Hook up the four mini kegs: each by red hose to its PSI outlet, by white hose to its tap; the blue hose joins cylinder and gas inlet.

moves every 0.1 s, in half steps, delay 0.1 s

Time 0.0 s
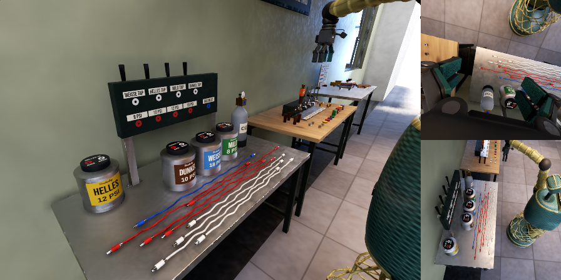C523 R650513537500600500428500431112e661457417

hold
B500500502
B500500507
B500500515
B500500523
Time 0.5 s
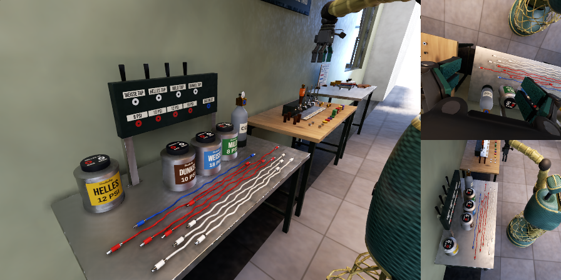C523 R648513536500600500429500430112e660457417

R496500497 B500500530
B500500537
R497498499 B500500544
R497498499 B500500550
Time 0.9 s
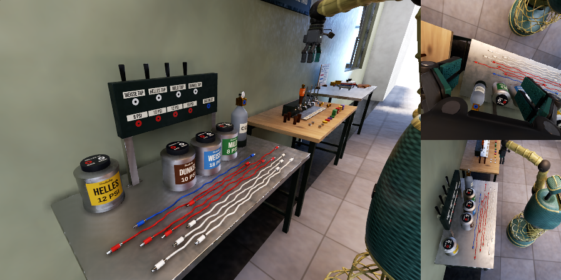C523 R630513532500600500436500423112e655457415

B500500556
B500500561
R499500498 B500500567
B500500571
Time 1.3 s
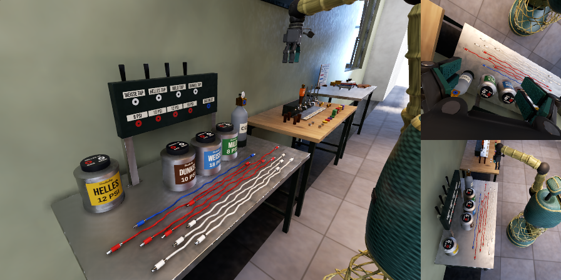C523 R600513521500600500450500413112e646457410

B500500575
R499498498 B500500578
B500500581
B500500583
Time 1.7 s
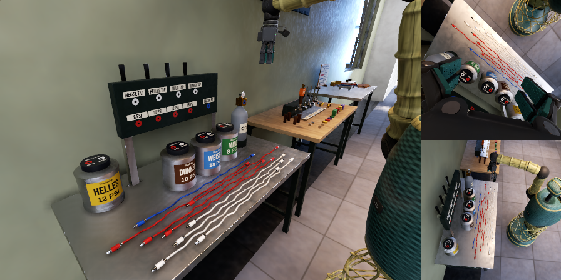C523 R564513499500600500471500404112e634457402

B500500585
R501500497 B500500585
B500500585
B500500584
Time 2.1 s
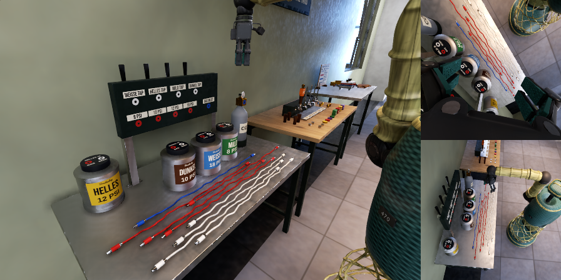C523 R531513466500600500496500400112e624458389

B500500582
B500500581
B500500578
B500500574
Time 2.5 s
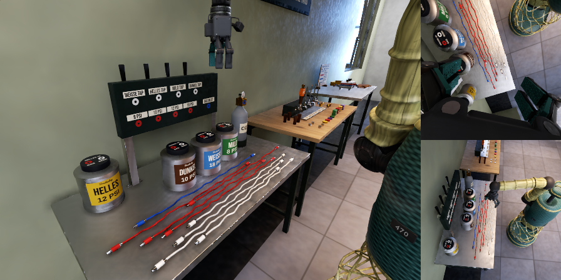C523 R509513426500600500520500402112e617458374

B500500570
R501498502 B500500566
B500500561
B500500555
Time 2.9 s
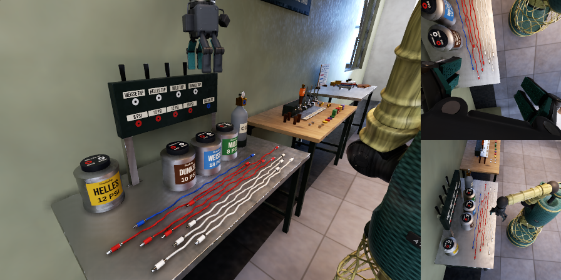C523 R498513390500600500540500408112e615458361

R501500502 B500500549
B500500543
R501500502 B500500536
B500500529
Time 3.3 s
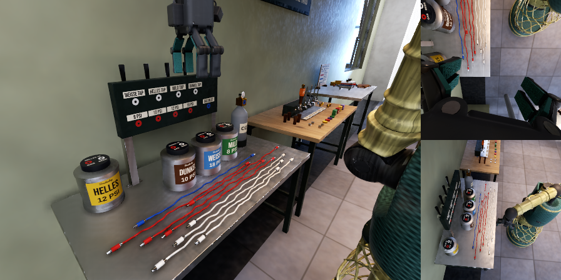C523 R495513365500600500553500415112e614457352

B500500522
R501500502 B500500514
R500500504
B503500501
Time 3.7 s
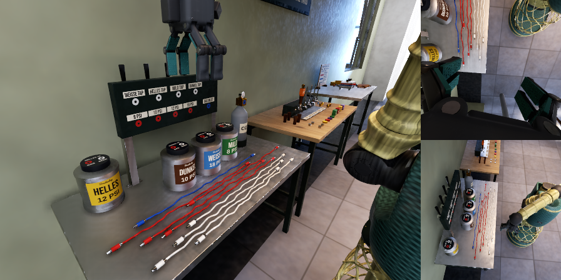C523 R495513354500600500557500418112e615457347

R501498502 B510500500
B519500500
B527500499
B535500499
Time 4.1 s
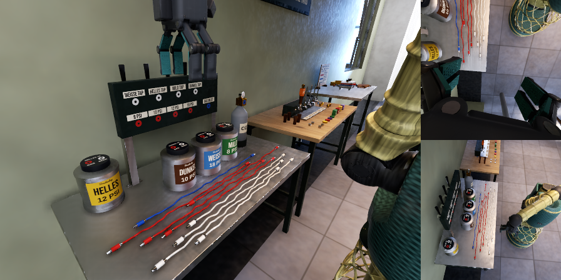C523 R490513351500600500557500418112e612457345

B543500500
B550500500
B555500500
B560500500
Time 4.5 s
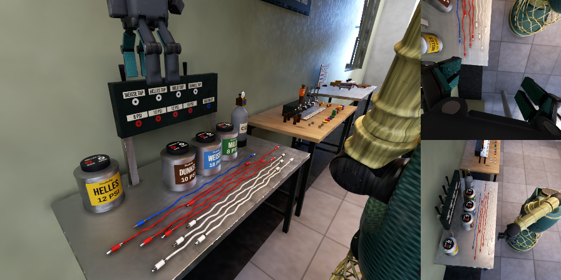C523 R474513340500600500557500418112e597457335

B565500499
B569500499
B570500500
B572500500
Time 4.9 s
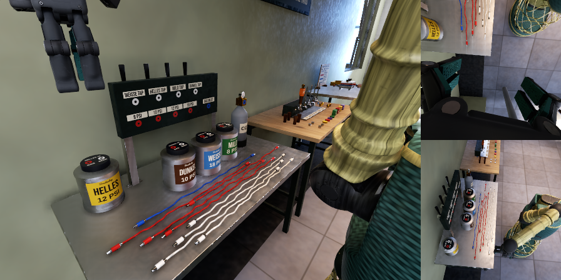C523 R451513324500600500557500418112e575457320

B571500500
B570500500
B567500500
B564500500
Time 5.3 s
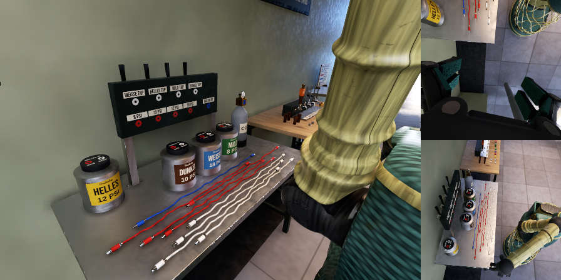C523 R426513307500600500557500418112e549457302

B560500500
B555500500
B549500500
B542500500
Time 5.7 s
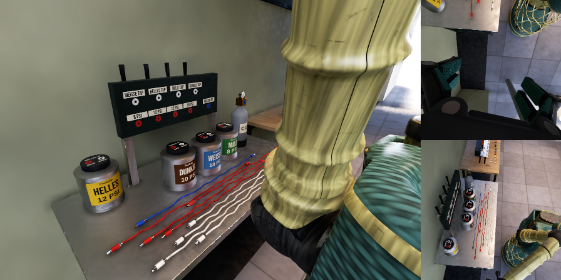C523 R405513293500600500557500418112e528457287

B534500500
B526500500
B518500500
B509500500
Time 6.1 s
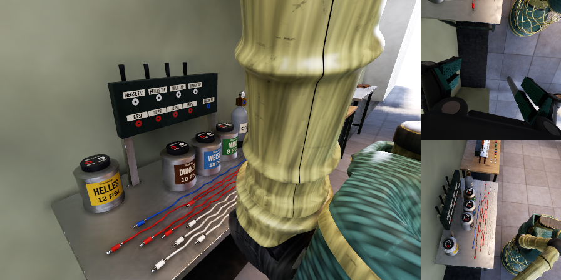C523 R394513285500600500557500418112e515457279

B503500498
B500500493
B499500485
B500500477
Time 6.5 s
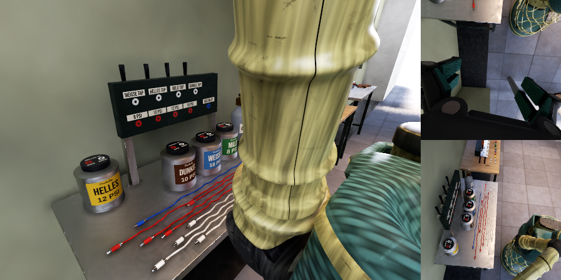C523 R393513287500600500556500417112e513457278

R501500502 B500500470
R501500502 B500500464
B499500458
R501498502 B500500451
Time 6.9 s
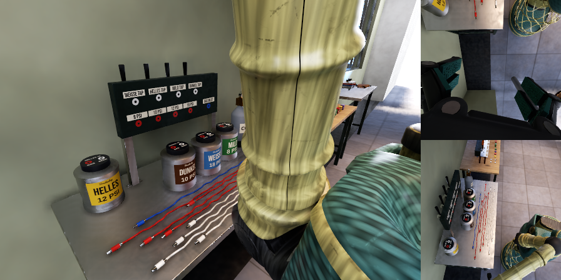C523 R394513304500600500548500412112e513457283

R501500502 B500500444
B500500439
R501500502 B500500434
B500500430
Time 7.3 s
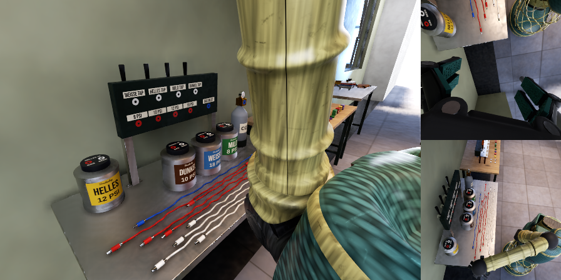C523 R400513336500600500532500405112e514457294

B500500426
B500500423
B500500420
B500500418
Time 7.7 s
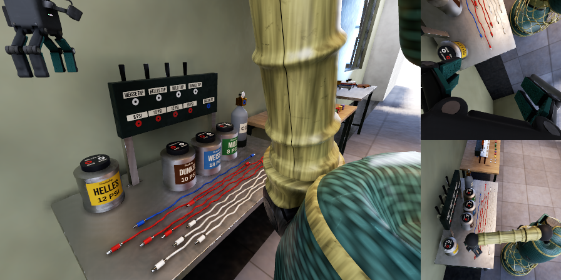C523 R416513374500600500510500401112e517457308

B500500417
B500500415
B500500415
B500500415
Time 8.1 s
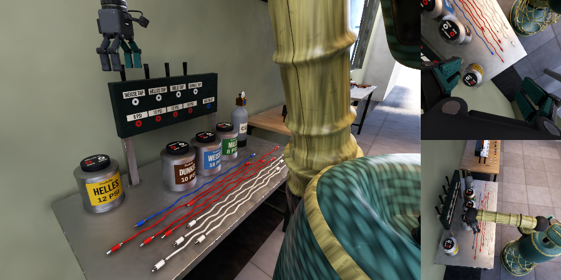C523 R443513411500600500485500401112e524457322

R502498499 B500500416
B500500419
B500500422
R499500498 B500500424
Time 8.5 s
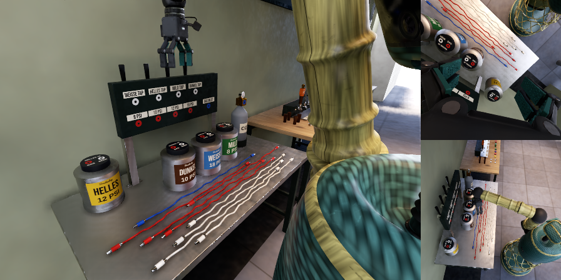C523 R479513440500600500461500408112e535457334

B500500427
B500500431
B500500436
B500500442
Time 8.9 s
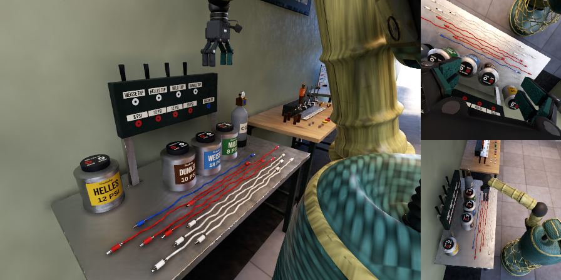C523 R515513458500600500442500418112e547457342

R496500497 B500500447
B500500453
B500500459
B500500466
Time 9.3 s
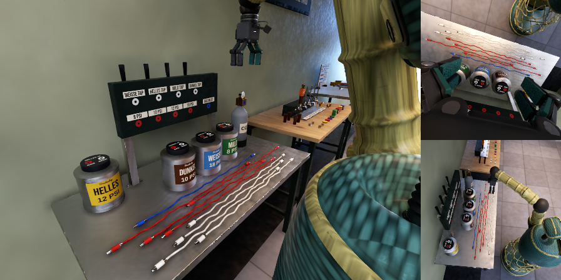C523 R541513465500600500431500428112e556457346

R497498499 B500500474
B500500481
B500500488
R497500499
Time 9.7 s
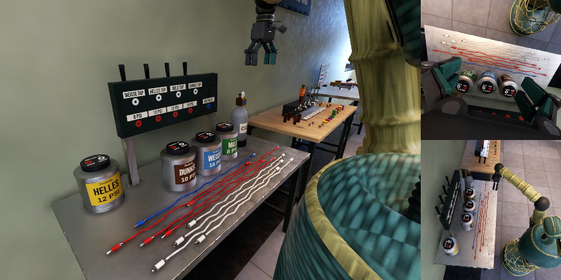C523 R554513467500600500425500433112e561457347

hold
hold
hold
hold
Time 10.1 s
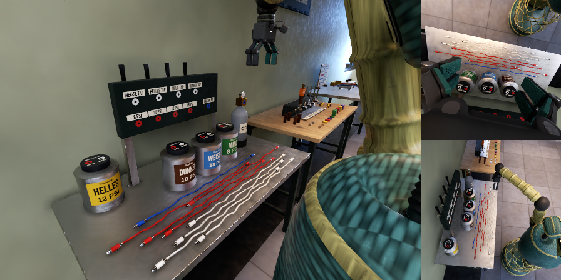C523 R555513467500600500425500434112e562457347

R501514506492498490500
R502530515483494477500
R503560530466488459500
R505580543454480445500
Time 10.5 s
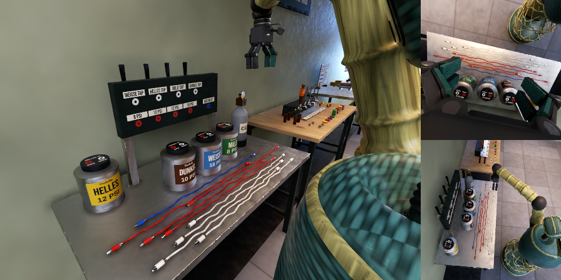C523 R555517469511599492428502431112e559459352

R507594551446470439500e460560650
R508596552442464436500e465570647
R514600554440454437500
R508608560439440440500
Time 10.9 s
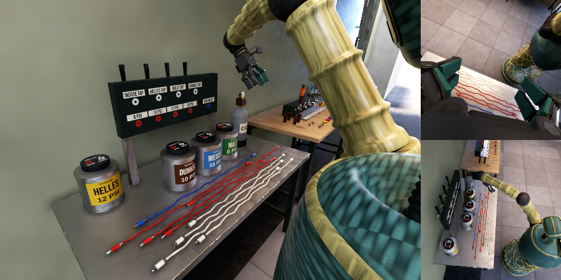C523 R558537480556574464447499415112e550471381

R503610563443428442500
R508608564446420448500
R510606563453416457500e450552516
R505608563461414467500e467530502
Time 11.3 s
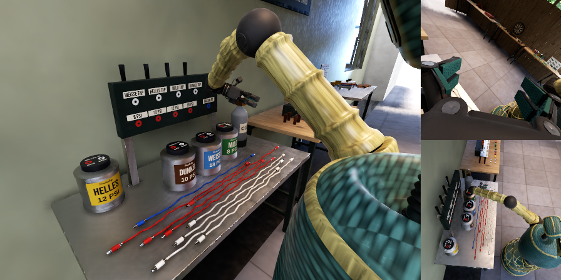C523 R559560494594531482491473404112e535490398

R502610565469414476500e473518492
R502612565475416484500e479514491
R502612565485424497500
R501616564494434510500
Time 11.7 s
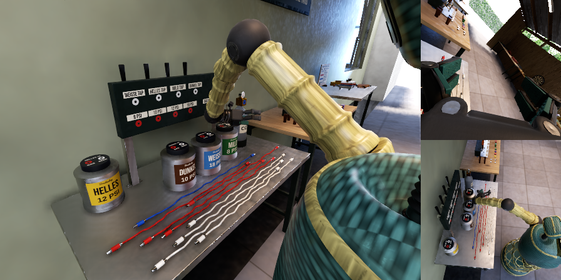C523 R560584508592516536539451422112e529496399

R501616564506446524500e490522519
R501616564515458535500e489534529
R503616563521470543500e485550538
R504616562528480546460e481566545
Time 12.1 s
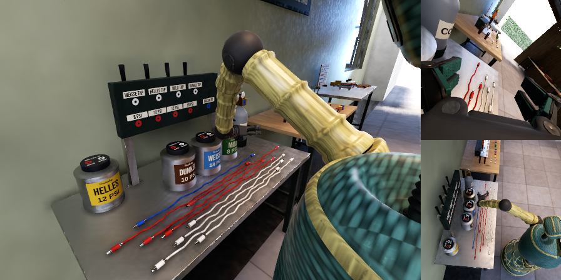C523 R561609523570527566571466439112e526502403

R511614560526488543460e482578554
R519612558520494532460e487588560
R520602553513496520469e496586559
R519588547506498511500
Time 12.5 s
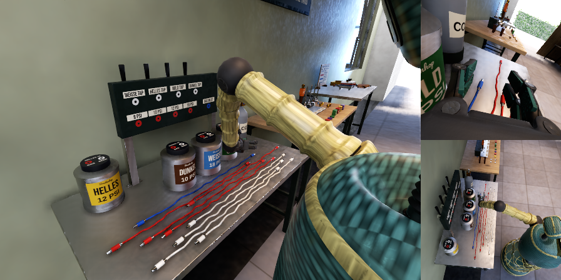C523 R564633535557531576580497441063e523519415

R515562535
R510536522
R504516511
hold
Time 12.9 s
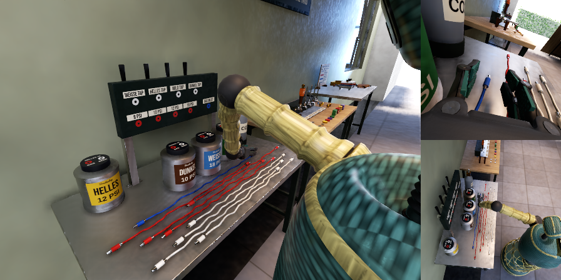C523 R566645542556531576581500441056e524532424

R500500500
hold
R500500500501500502465
R505504504501504502500
R510514515500512500500
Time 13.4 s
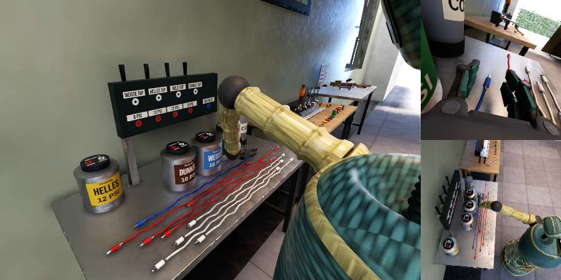C523 R566646543556532577581500441056e524533424

R513520520502516499500
R512520518502514499500
R509516513500510500500
R508518510500506500500
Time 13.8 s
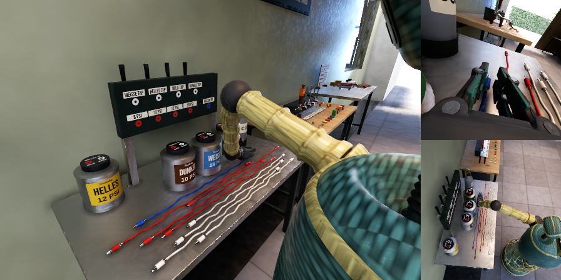C523 R569650546563531571575501434021e527538429

R507522508
R506524506500502500500
R504514503
R502508499500500500479
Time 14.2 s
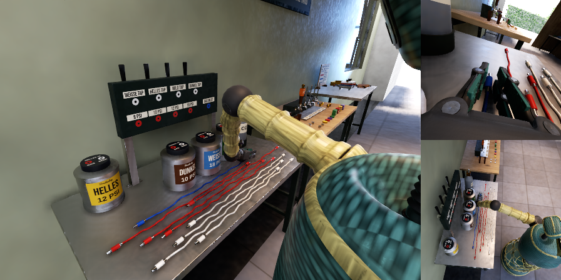C523 R570654548565531569573501431021e529542432

hold
hold
hold
hold
